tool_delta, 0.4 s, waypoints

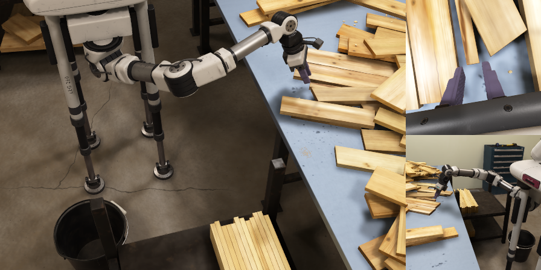R 342 1143 1267, 44 89 -10, -22 0 -97, 28. Camera 1973, 0 75 66, 100 1 0

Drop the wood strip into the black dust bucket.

R493500492501500497500
